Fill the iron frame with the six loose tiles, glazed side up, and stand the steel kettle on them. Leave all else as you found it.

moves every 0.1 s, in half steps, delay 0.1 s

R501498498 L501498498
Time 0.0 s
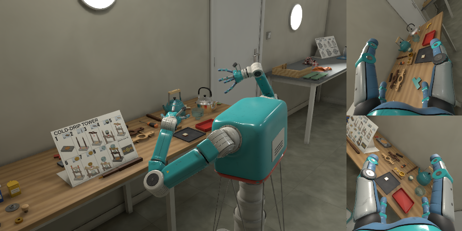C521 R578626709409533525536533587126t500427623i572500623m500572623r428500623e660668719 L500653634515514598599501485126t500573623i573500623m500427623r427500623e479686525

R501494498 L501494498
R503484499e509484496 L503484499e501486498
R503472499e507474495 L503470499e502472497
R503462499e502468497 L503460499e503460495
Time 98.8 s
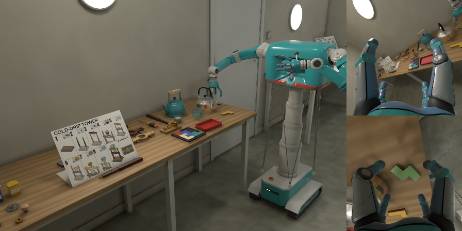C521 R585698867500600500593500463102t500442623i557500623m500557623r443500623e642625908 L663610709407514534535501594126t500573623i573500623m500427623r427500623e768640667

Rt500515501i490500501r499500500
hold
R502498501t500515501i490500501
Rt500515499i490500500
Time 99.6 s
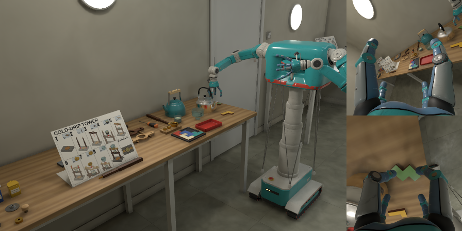C521 R585698867500600500593500463074t500471623i539500624m500557623r443500623e642625908 L663610709407514534535501594126t500573623i573500623m500427623r427500623e768641667

Ri493500500
Ri494500500
Ri495500500
hold
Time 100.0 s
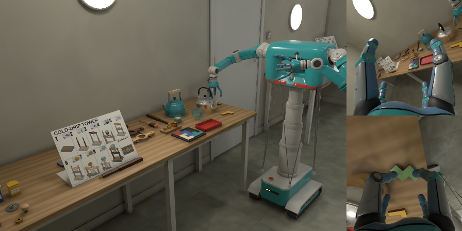C521 R585698867500600500593500463072t500472623i531500623m500557623r443500623e642625908 L663610709407514534535501594126t500573623i573500623m500427623r427500623e768641667

R502502501
R512528502
R520556505
R519562506
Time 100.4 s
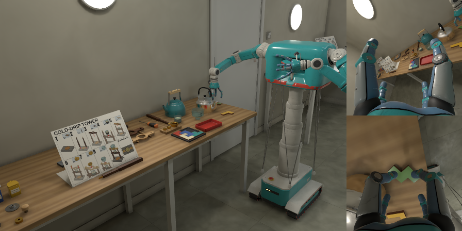C521 R587702868500600500593500462072t500472623i528500623m500557623r443500623e642627908 L663610709407514534535501594126t500573623i573500623m500427623r427500623e768640667

R516556504
R509542501
R504528500
R502518501
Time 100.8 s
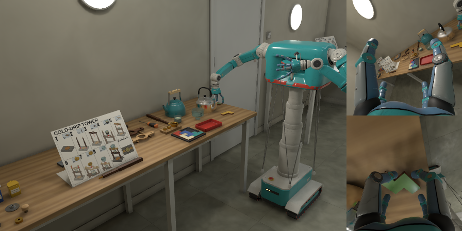C521 R589714868500600500593500462072t500472623i528500623m500557623r443500623e645633907 L663610709407514534535501594126t500573623i573500623m500427623r427500623e768641667

R502510501
hold
R500498500
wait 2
Rt500504500i496500500m500496500r504500500
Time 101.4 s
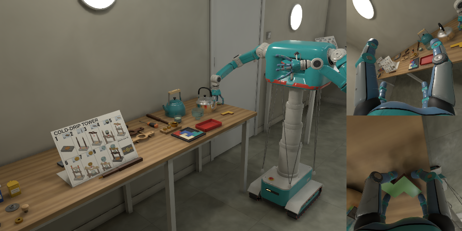C521 R589716868500600500593500462072t500472623i528500623m500557623r443500623e645635906 L663610709407514534535501594126t500573623i573500623m500427623r427500623e768640667

R502496501t500505500i495500500m500495500r505500500
Rt500505500i495500500m500495500r505500500
Rt500505500i495500500m500495500r505500500
Rt500505500i495500500m500495500r505500500
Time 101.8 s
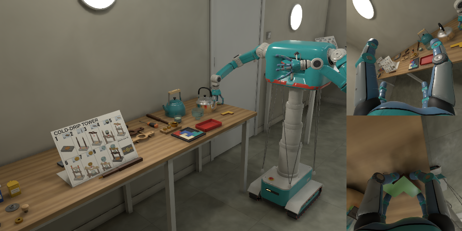C521 R589716868500600500593500462062t500477623i524500623m500553623r447500623e645635906 L663610709407514534535501594126t500573623i573500623m500427623r427500623e768641667

Rt500505500i495500500m500495500r505500500
Ri494500500m500495500r505500500
Rt500500499i494500500m500499500r500500501
Rt500505498i494500498m500494500r506500500
R500498500t500511495i486500493m500484499r516500499
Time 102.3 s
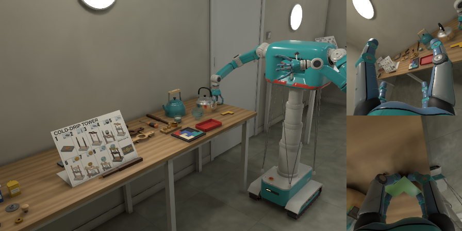C521 R589716868500600500593500462057t500480624i519500624m500550623r449500623e645635906 L663610709407514534535501594126t500573623i573500623m500427623r427500623e768641667

Rt500517492i479500487m500475496r526500496
Rt500517491i478500486m500473495r528500495
Ri479500487
Rt500516492i479500488
hold
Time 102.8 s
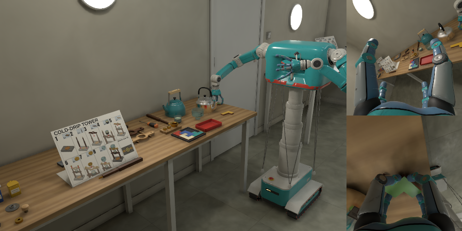C521 R589716868500600500593500462053t500482623i517500623m500548623r451500623e645635906 L663610709407514534535501594126t500573623i573500623m500427623r427500623e768641667

hold
R499446502498502503500
R499394502496504507500e516442532
R502374501497504510500e522436534
R502374501494506510500e529442530
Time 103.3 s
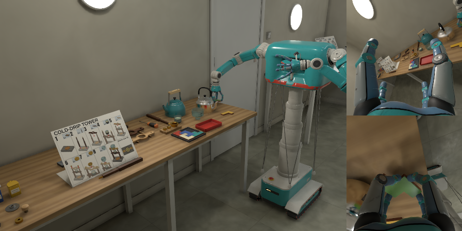C521 R589705868498600498592502461053t500482623i517500623m500548623r451500623e646628910 L663610709407514534535501594126t500573623i573500623m500427623r427500623e768641667

R499378497491508511500e532454525
R500386493490508513500e531472518
R500398479492508514500e521480512
R500416461492508514500
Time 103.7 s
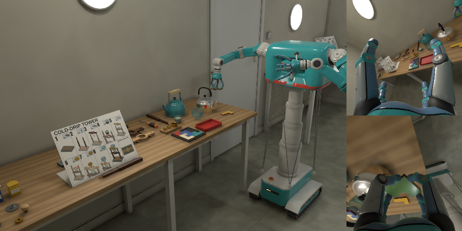C521 R589678868488599493590508456053t500482623i517500623m500548623r451500623e653618915 L663609709407514534535501594126t500573623i573500623m500427623r427500623e768641667

R497440434490506513500
R495462412489506515500
R496480394489508515500t500515492m499474495
R498492383490508513500m499474495
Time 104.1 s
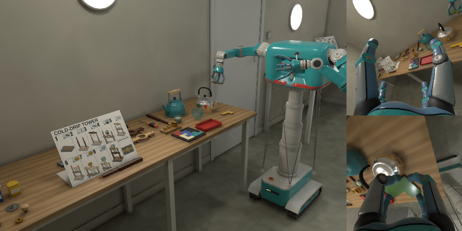C521 R589665854477597487586514451053t500482623i517500623m500548623r451500623e650617914 L663610709407514534535501594126t500573623i573500623m500427623r427500623e768641667

R497494381490506513500m499474495
R497494381489506515500t500515493m499474496e414476449
R498494391489506512500m498474496
R499494405490504510500m498474496
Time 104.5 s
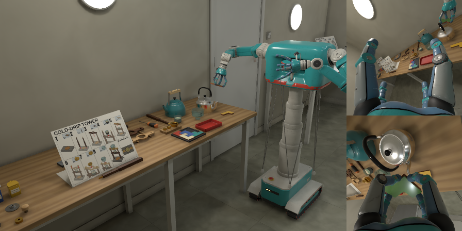C521 R588664827467593482582518445053t500482623i517500623m500548623r451500623e632614905 L663609709407514534535501594126t500573623i573500623m500427623r427500623e768641667

R499498409490504510500m498474495e440528440
R497502404490506510500m498474495r526500495e444568429
R499508401489506512500i480500489m498474496
R502522409490504513500m498474496
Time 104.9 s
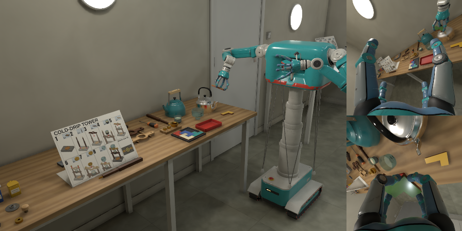C521 R588664807459588477578520440053t500482623i517500623m500548623r451500623e618619891 L663610709407514534535501594126t500573623i573500623m500427623r427500623e768641667

R503538426489504512500m498474496
R504554454489504512500m498474496
R502560476490504510500m498474496
R502548492493502508500m498474496
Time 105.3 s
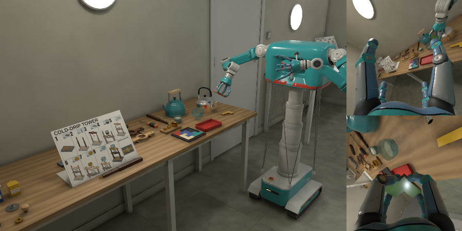C521 R588672790451582472573522436053t500482623i518500623m500548623r451500623e614637877 L663610709407514534535501594126t500573623i573500623m500427623r427500623e768641667

R503532499m498474496
R502514501499500502500m498474496
Rm498474496
Rm498474496
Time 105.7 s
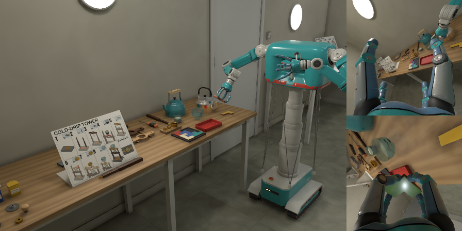C521 R588680789448580470572522434053t500482623i518500623m500548623r452500623e618642877 L663610709407514534535501594126t500573623i573500623m500427623r427500623e768641667

Rm498474496
Rm498474496
Rm498474496
Rm497474496 B504500500
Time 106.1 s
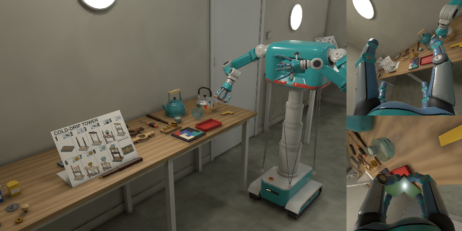C521 R588680789448580470572522434053t500482623i518500623m500548623r452500623e618642877 L663610709407514534535501594126t500573623i573500623m500427623r427500623e768641667

Rm497474496 B514500500
Rm497474495 B527500500
R496500495m497474495 B538500500
Rm497474495 B548500501
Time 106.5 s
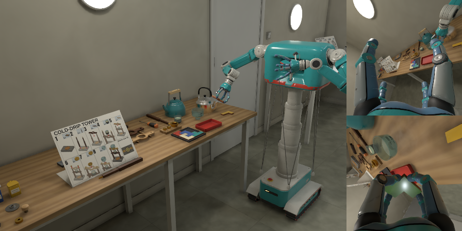C521 R583680785447579470572522434053t500482623i518500623m500548623r452500623e613642873 L659609705407514534535501594126t500573623i573500623m500427623r427500623e763641663

Rm497474495 B556500501
Rm497474495 B560500501
Rm497474495 B560500501
Rm497474495 B557500502
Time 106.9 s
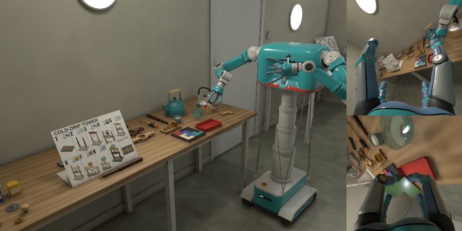C521 R566680768447580470572522434053t500482623i518500623m500548623r452500623e596642856 L641610688407514534535501594126t500573623i573500623m500427623r427500623e746641646

Rt499514493m497474495 B553500502
Rm497474495 B544500502
Rm497474495 B532500502
Rm497474495 B519500501
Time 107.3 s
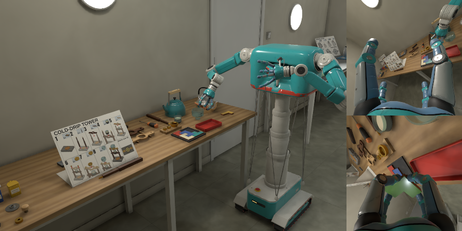C521 R549680752448580470572522434053t500482623i518500623m500548623r452500623e579642841 L624610672407514534535501594126t500573623i573500623m500427623r427500623e730641631

Rm497474495
Rm497474495
Rm497474495
Rt499514493m497474495
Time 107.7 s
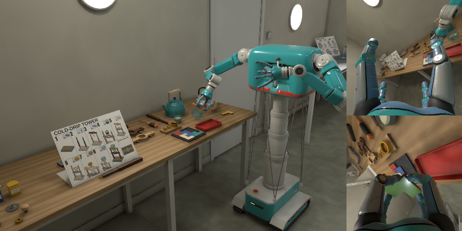C521 R546680749448580470572522434053t500482623i518500623m500548623r452500623e576642837 L622609669407514534534501594126t500573623i573500623m500427623r427500623e727641628

Rt499514493m497474495
Rt499514493m496474495
Rt499514493m496474495
Rt499514493m496474495
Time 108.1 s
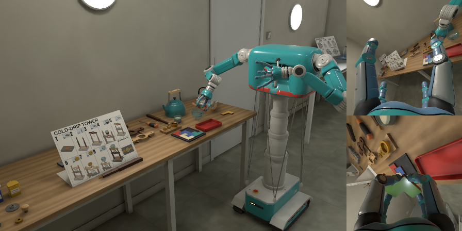C521 R546680749448580470572522434053t500482623i518500623m500548623r452500623e575642837 L621610669407514534534501594126t500573623i573500623m500427623r427500623e727641628

Rt499514493m496474495
Rt499514493m496474495
R496504491504502493500t499514493m496474495
R479522465512506475500t499514493m496474495
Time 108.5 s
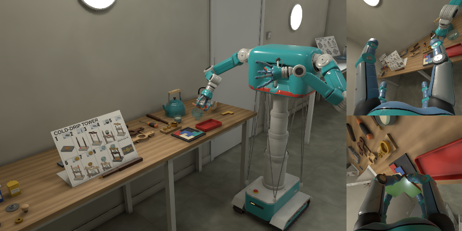C521 R546680749448580470572522434053t500482623i518500623m500548623r452500623e576642837 L621610669407514534534501594126t500573623i573500623m500427623r427500623e727641628

R467536442518508457500t499514493m496474495
R463540433521510452500t499514493m496474495
R465542436521510455500t499514493m496474495
R470546444521508459500t499514493m496474495
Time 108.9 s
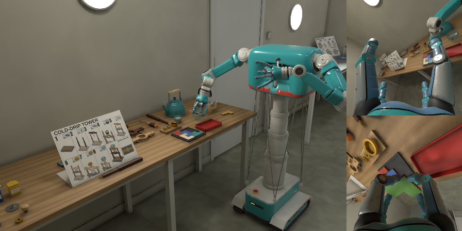C521 R540688738470594483573511432053t500482623i518500623m500548623r452500623e569646818 L621610669407514534534501594126t500573623i573500623m500427623r427500623e727641628

R474550453519508467500i481500490m496474496
R479552465514506476500m496474496
R487546479509504484500t499514494m496474496
R494534490505502491500t499514494m496474496
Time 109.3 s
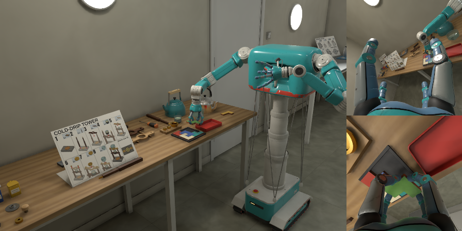C521 R534700727496600498571501429053t500482623i518500623m500548623r452500623e567646795 L621610669407514534534501594126t500573623i573500623m500427623r427500623e727641628

R497520498t499514494m496474496
Rt499514493m496474495
Rt499514493m496474495
Rt499514493m496474496
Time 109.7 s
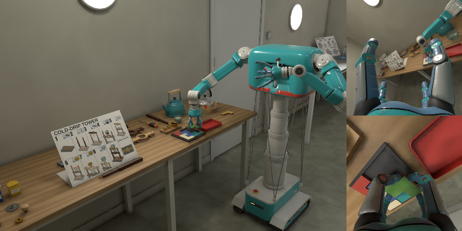C521 R533706726500600500570500429053t500482623i518500623m500548623r452500623e567646789 L621610669407514534534501594126t500573623i573500623m500427623r427500623e727641628

R502496501500502500500t499514493m496474495
Rt499514493m496474495
Rt499514493m496474495
Rm496474496
